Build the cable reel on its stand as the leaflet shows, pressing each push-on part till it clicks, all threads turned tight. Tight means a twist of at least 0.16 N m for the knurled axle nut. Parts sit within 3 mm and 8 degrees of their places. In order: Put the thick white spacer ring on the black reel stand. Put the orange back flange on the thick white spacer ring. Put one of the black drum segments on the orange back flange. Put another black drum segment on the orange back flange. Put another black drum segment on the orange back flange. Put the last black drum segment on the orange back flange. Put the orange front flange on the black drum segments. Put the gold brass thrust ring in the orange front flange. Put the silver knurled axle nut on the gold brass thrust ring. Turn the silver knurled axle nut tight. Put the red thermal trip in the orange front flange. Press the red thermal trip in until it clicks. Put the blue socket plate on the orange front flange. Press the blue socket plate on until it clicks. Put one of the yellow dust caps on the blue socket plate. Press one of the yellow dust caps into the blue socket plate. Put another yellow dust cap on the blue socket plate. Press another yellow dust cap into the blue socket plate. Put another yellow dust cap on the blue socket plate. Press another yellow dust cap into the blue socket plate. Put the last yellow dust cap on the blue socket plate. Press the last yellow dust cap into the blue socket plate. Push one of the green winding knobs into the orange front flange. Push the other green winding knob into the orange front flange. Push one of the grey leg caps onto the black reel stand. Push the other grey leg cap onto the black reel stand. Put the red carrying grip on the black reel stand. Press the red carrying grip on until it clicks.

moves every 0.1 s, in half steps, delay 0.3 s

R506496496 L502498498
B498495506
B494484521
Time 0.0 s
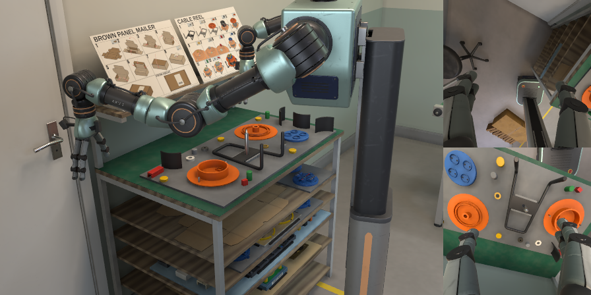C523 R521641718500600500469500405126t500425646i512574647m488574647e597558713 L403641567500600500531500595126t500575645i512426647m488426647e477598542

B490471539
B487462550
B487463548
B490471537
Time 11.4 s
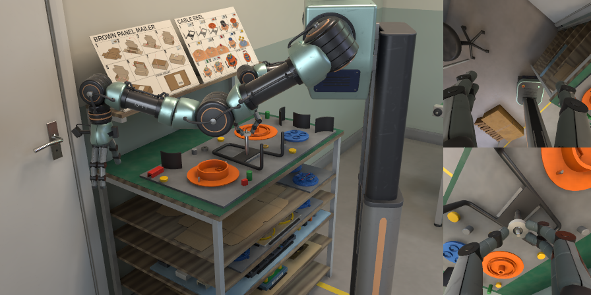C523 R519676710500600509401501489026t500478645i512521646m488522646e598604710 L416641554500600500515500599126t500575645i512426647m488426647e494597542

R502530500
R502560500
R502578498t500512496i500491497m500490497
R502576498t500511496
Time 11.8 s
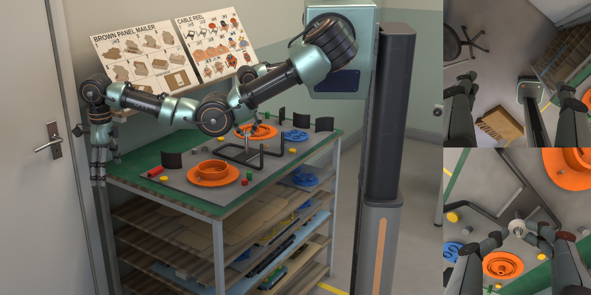C523 R519677710499600509401500489026t500478645i512522646m488522646e598605710 L417641554500600500515500599126t500575645i512426647m488426647e494597542

R502558498t500512496i500490497m500489497
R502538498t500514495i500489497m500488496
R502516498t500512496i500491498m500489497
Rt500510497i500493498m500492498
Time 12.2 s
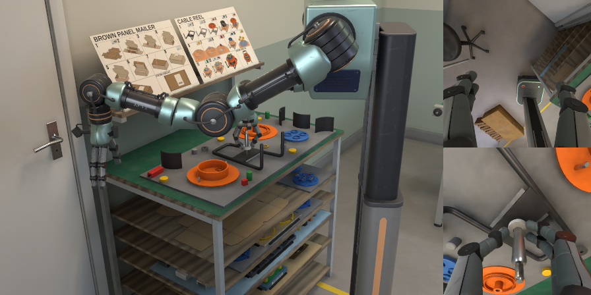C523 R519693710500600509401501489026t500478645i512522646m488522646e597616699 L417641554500600500515500599126t500575645i512426647m488426647e494597542

hold
hold
Rt500505499i500496499m500496499
Rt500501500i500499500m500499500
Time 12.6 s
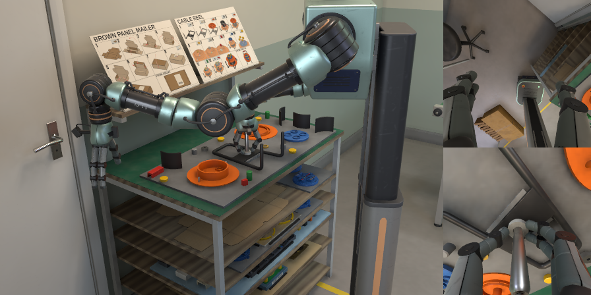C523 R519696710500600509401501489026t500478645i512521646m488522646e597619695 L417641554500600500515500599126t500575645i512426647m488426647e494597542

Rt500499500i500502500m500501500
Rt500498500i500503500m500503500
Rt500497500i500504500m500504500
Rt500494500i500506500m500506500
Ri500504500m500504500
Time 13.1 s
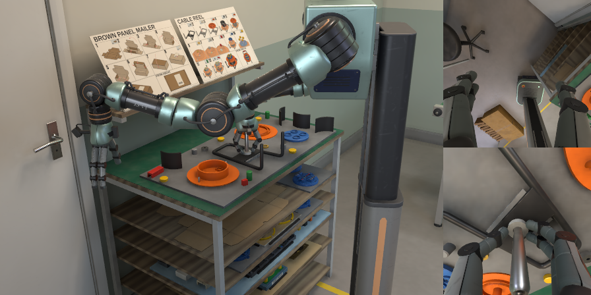C523 R519696710500600509401501489029t500477646i512522646m488523647e597619695 L417641554500600500515500599126t500575645i512426647m488426647e494597542

hold
hold
hold
R504490504
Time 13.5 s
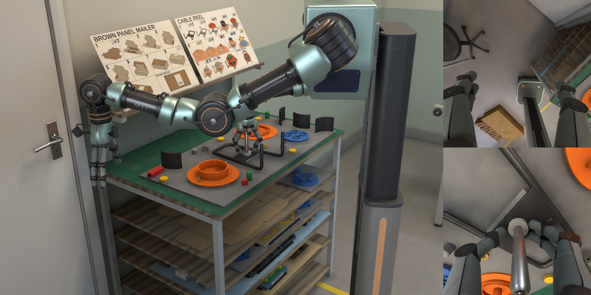C523 R519696710500600509401501489039t500471646i512528646m488528647e597619695 L417641554500600500515500599126t500575645i512426647m488426647e494597542

R506478512
R510474536
R515480568
R521486592t500499500i500502500m500501500
R523486604
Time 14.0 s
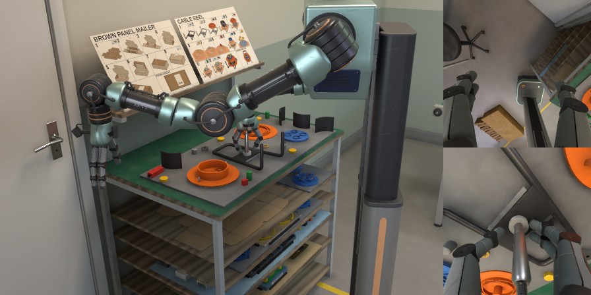C523 R520694711499600509401500489041t500470646i512528646m488529647e597617697 L417641554500600500515500599126t500575645i512426647m488426647e494597542

R525486610i500501500m500501500
R525484612
R525486606502504500500
R525488606504510500500
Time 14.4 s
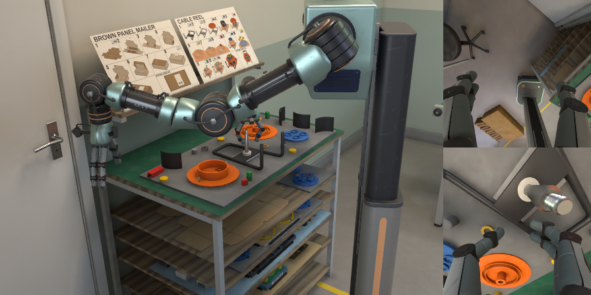C523 R523691729500600509401501489043t500470646i512530646m488529647e597606709 L417641554500600500515500599126t500575645i512426647m488426647e494597542

R525490608506528500500
R523492608508552500500
R523494604510564500500
R521496590512560498500
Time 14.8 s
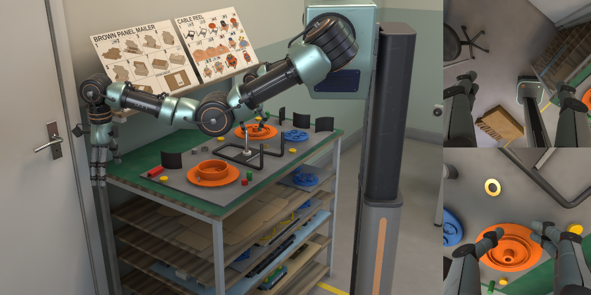C523 R528689753500600510400501492043t500469646i512530646m488529647e594597716 L417641554500600500515500599126t500575645i512426647m488426647e494597542

R515498560510544498500
R508498524
R504498502502506500500
hold
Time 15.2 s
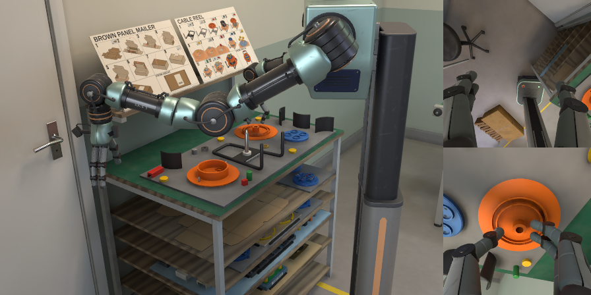C523 R532688775505599514405500531043t500469646i512530646m488529647e583600716 L417641554500600500515500599126t500575645i512426647m488426647e494597542

hold
hold
hold
hold
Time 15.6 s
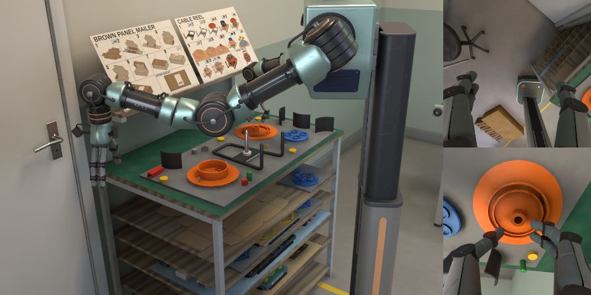C523 R533688779507599515409500540043t500469646i512530646m488529647e580600716 L417641554500600500515500599126t500575645i512426647m488426647e494597542

hold
R502496496
R502494496
hold
hold
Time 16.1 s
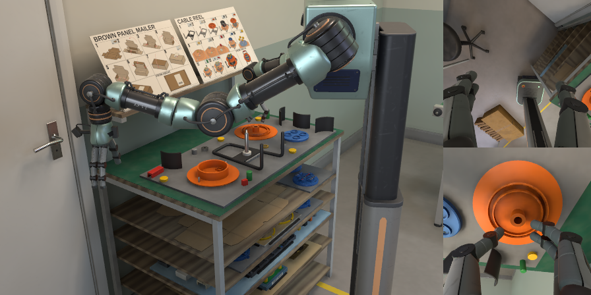C523 R533688779507599516408500540043t500469646i512530646m488529647e580600716 L416641554500600500515500599126t500575645i512426647m488426647e494597542

hold
R500524496
R500548494
R498552494
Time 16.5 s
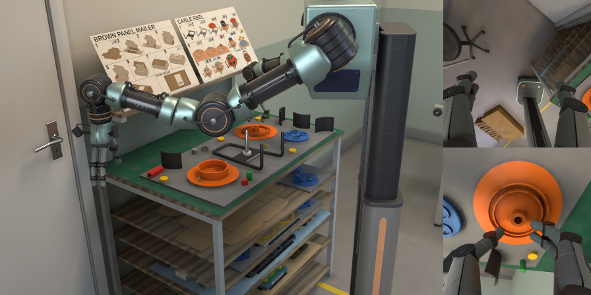C523 R533688778507599516408500540043t500469646i512530646m488529647e581600716 L417641554500600500515500599126t500575645i512426647m488426647e494597542

R500538498
R502522496
hold
hold
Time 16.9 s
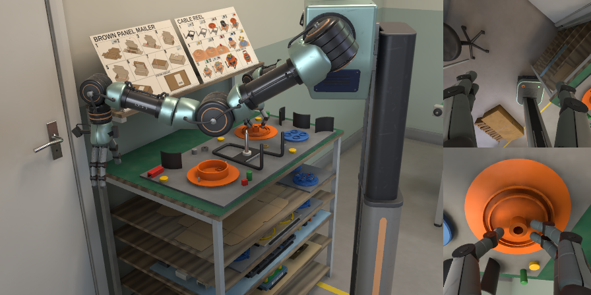C523 R533697778507599515408500540043t500469646i512530646m488529647e574604713 L417641554500600500515500599126t500575645i512426647m488426647e494597542

Rt500505500i500496500m500495500
Rt500513500i500488500m500488500
Rm500488500
R500496498t500506500i500489500m500494500
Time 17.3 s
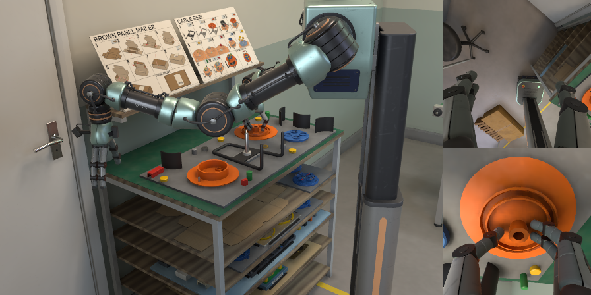C523 R533699778507599516408500540043t500470646i512530646m488529647e572605711 L417641554500600500515500599126t500575645i512426647m488426647e494597542

Ri500499500m500500499
Rt500515494i500491497m500489496
Rt500528486i500482492m500479491
Rt500528486i500481492m500478492
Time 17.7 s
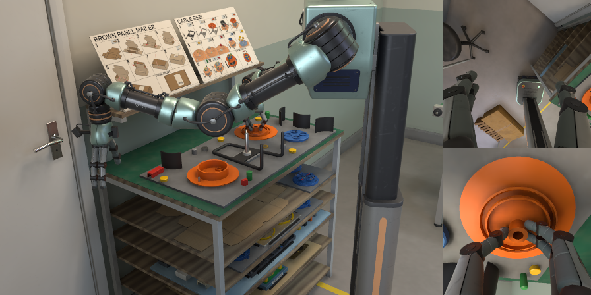C523 R533699778507599516408500540025t500479646i512520647m488521647e572605711 L416641554500600500515500599126t500575645i512426647m488426647e494597542

Ri500480492m500478492
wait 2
R494466490
R482436482502498500500
R466412468504494502500t500527487i500479492m500477491
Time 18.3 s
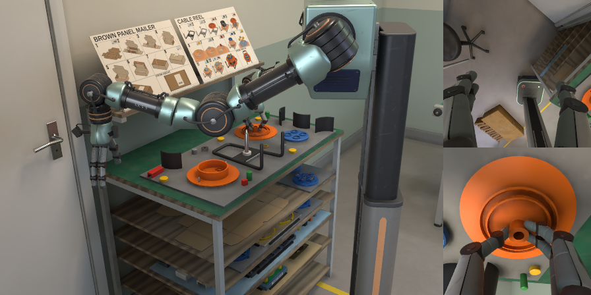C523 R533699778507599516408500540021t500481645i512519646m488520646e571605711 L417641554500600500515500599126t500575645i512426647m488426647e494597542

R455402449502492502500t500530484i500476490m500474489
R451400435500490502500t500533481i500474488m500472487
R455408425500490502500t500535479i500473487m500470486
R459416413500490502500t500534480
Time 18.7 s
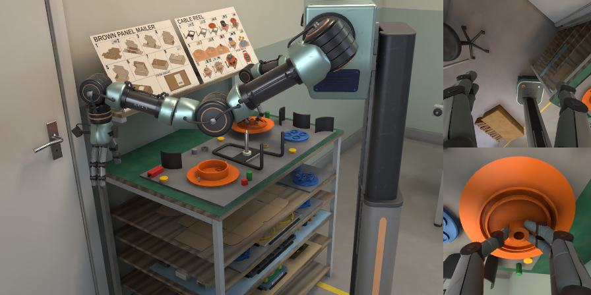C523 R527686773506598518407498538021t500482645i512519646m488520647e580602714 L417641554500600500515500599126t500575645i512426647m488426647e494597542

R465426404500490502500
R475444392500488502500
R486458382498488500500
R498476380498488500500
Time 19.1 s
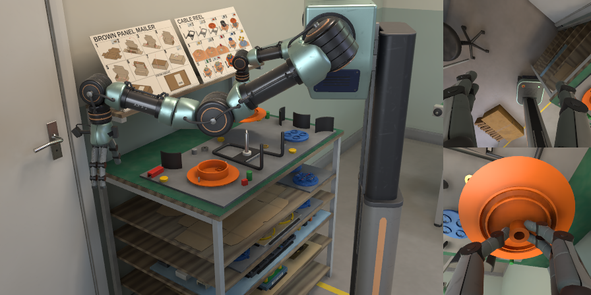C523 R518669757503598519405497531020t500482644i512519646m488520646e588591720 L416641554500600500515500599126t500575645i512426647m488426647e494597542

R506490376498488500500
R518502374498488500500
R524508382498490502500
R523512408498492500500
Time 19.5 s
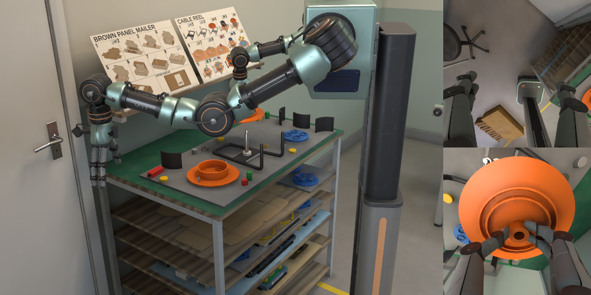C523 R515662733502598519402497522020t500482644i512519646m488520646e592585723 L417641554500600500515500599126t500575645i512426647m488426647e494597542

R517514440498494500500
R508510468
R504502488
hold
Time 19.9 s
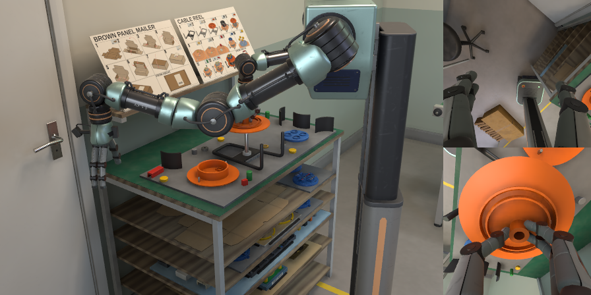C523 R519664712500598518401497515020t500482644i512519646m488520646e596595717 L417641554500600500515500599126t500575645i512426647m488426647e494597542

hold
hold
R504496498
hold
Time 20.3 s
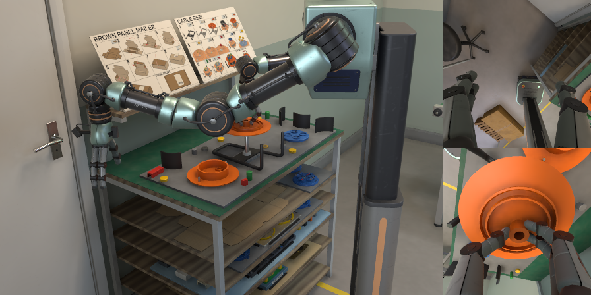C523 R519666709500598517401497514020t500482644i512519646m488520646e598599714 L416641554500600500515500599126t500575645i512426647m488426647e494597542

hold
hold
hold
R502498500
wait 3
